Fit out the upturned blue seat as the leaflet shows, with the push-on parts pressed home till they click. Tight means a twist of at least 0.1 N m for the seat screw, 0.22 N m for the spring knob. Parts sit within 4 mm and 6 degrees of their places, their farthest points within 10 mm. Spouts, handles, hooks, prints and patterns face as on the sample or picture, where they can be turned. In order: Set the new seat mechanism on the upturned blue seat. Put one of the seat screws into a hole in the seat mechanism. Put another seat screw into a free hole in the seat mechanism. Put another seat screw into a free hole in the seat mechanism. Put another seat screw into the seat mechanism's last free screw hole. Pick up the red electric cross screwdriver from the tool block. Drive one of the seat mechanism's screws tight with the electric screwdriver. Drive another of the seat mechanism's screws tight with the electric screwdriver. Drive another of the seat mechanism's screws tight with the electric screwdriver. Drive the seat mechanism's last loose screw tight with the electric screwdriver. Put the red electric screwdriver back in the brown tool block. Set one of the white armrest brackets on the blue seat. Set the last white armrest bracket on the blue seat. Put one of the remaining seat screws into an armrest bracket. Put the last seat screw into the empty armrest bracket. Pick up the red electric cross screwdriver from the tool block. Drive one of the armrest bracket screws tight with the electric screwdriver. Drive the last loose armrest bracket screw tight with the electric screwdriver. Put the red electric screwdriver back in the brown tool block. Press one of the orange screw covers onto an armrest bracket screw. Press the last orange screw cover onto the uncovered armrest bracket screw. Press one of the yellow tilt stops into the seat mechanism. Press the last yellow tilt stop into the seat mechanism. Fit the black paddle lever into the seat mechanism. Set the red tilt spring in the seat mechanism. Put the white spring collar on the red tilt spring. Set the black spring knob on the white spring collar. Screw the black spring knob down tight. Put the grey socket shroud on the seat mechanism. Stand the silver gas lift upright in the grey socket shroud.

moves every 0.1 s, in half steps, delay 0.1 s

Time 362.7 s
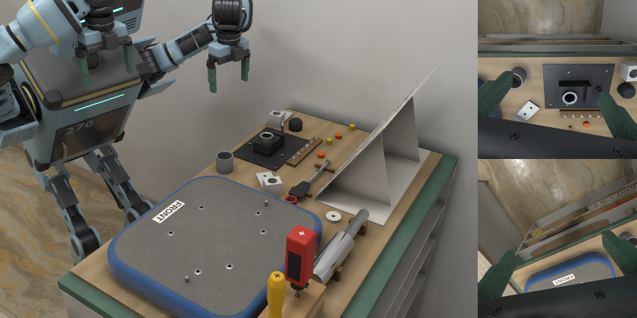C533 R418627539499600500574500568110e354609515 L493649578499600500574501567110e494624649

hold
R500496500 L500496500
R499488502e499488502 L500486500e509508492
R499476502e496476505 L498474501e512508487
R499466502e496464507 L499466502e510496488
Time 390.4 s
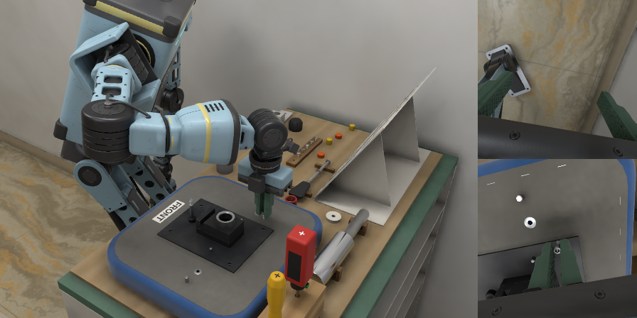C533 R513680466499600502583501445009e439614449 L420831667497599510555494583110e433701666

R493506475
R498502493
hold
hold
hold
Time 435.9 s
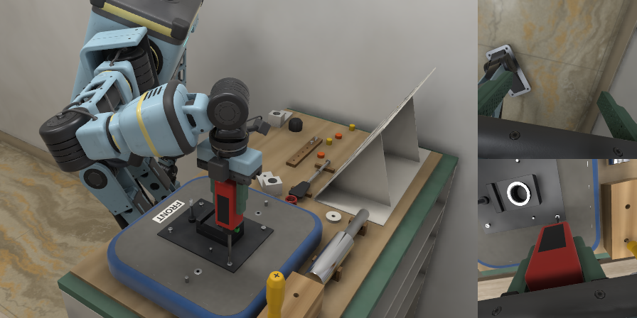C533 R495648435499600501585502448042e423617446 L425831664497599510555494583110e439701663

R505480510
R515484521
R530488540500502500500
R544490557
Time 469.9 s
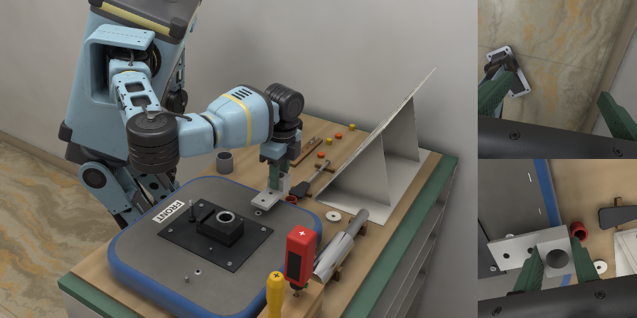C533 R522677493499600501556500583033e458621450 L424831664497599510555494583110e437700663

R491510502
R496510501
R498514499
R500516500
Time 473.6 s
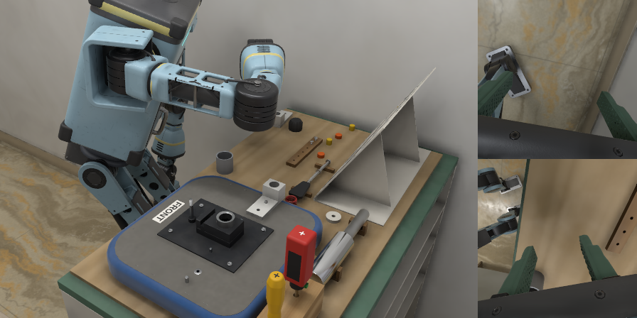C533 R513678575499600500599501486056e510624498 L424831664497599510555494583110e437701663

R484528589500538500500
R486526583500534500500
R487522565502526501500
R491514543502518499500
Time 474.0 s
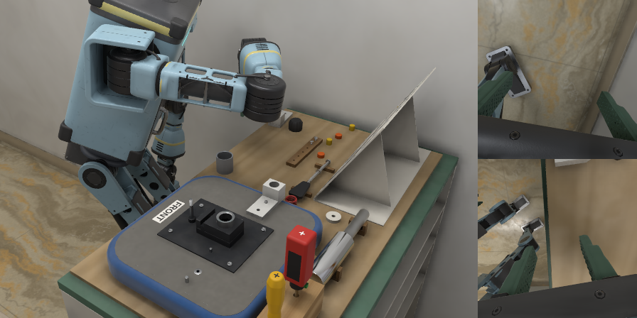C533 R509684594499600499592501460056e515629517 L424831664497599510555494583110e437701663

R496506520501510498500
R498502506
hold
hold
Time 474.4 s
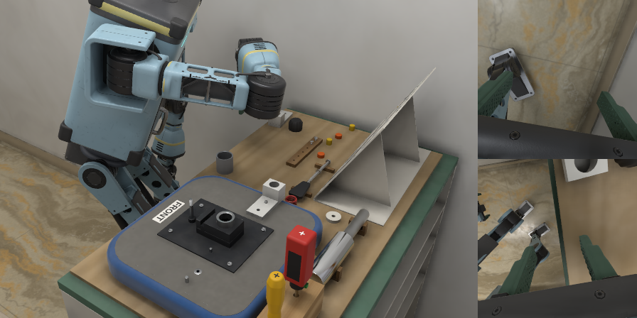C533 R508686600500600500588500452056e515631523 L424831664497599510555494583110e437701663

B503502500
B511509500
B522517500
B531524500
B536528500
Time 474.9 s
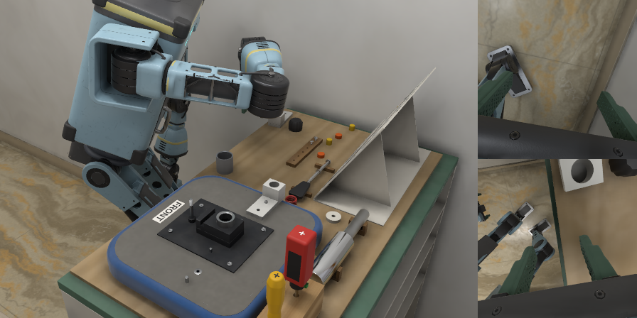C533 R512685603500600500588500452056e520631526 L429831667497599510555493583110e442701666

B536528500
B530524500
B521516500
B509507500
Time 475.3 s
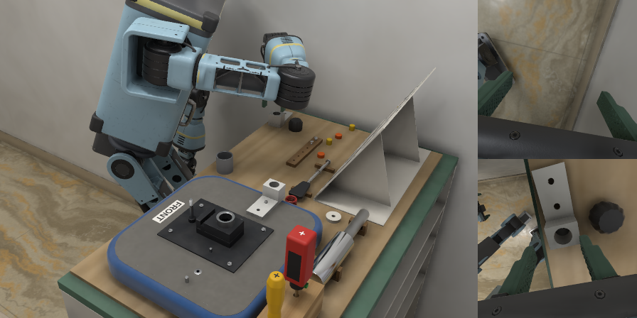C533 R530686615499600500588500452056e537631538 L446831679496599510555494583110e460701678

hold
hold
hold
hold
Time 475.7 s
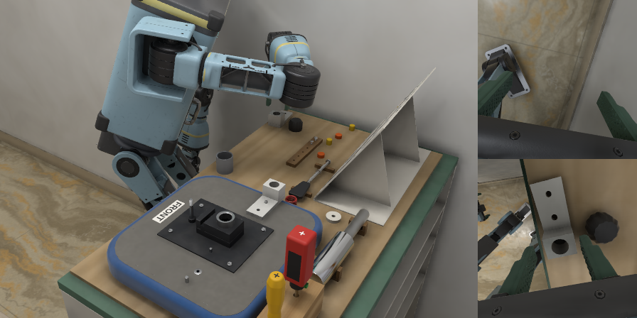C533 R530686615500600500588500452056e538631538 L447831679497599510555494583110e460701678

hold
hold
hold
R499512498
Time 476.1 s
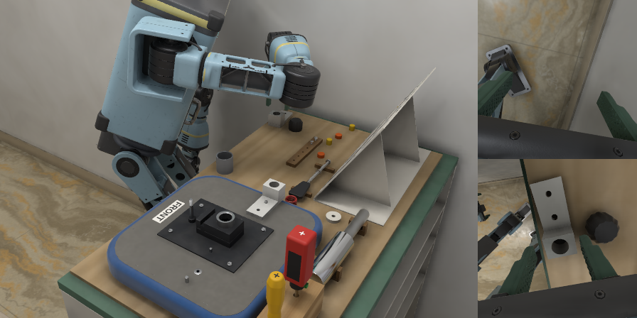C533 R531686615500600500588500452056e538631538 L447831679497599510555494583110e460701678

R500526494500498500500
R500540494
R499546498
R498542499
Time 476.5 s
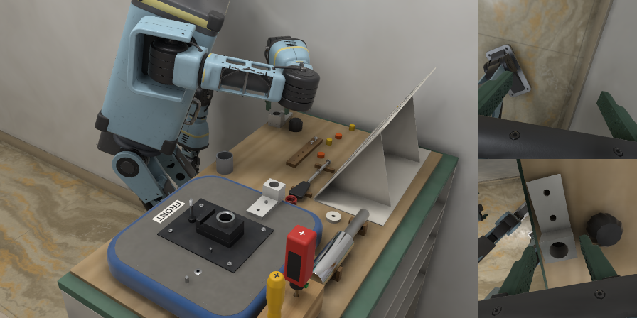C533 R531692614500600500588500453056e537635537 L447831679497599510555494583110e460701678

R500530500
R500518500
R501508498
hold
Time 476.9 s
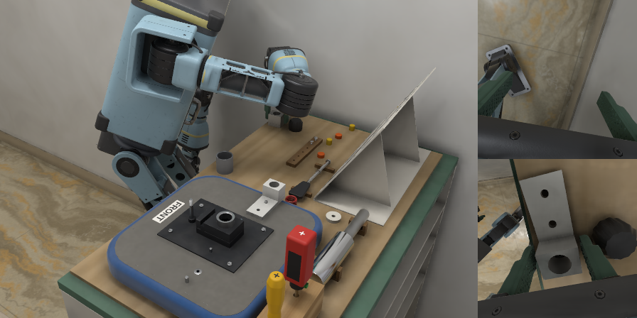C533 R530698614500600500588500453056e536638537 L447831679497599510555494583110e460701678

R500500500
R500500500502500501460
R500500500502500501460
R500500500500500500460
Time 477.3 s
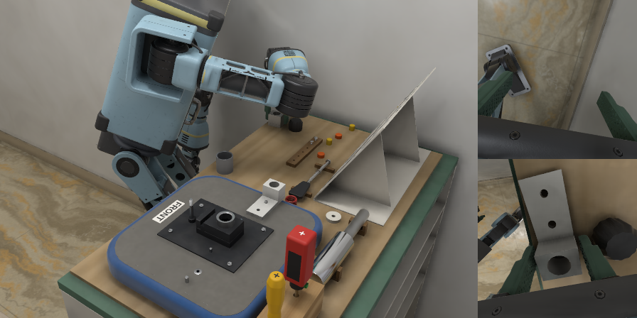C533 R531698614499600500588501453048e536638537 L447831679497599510555494583110e460701678

R499500502500500500490
R500500500500500500490
R500500500500500500490
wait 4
R501480498
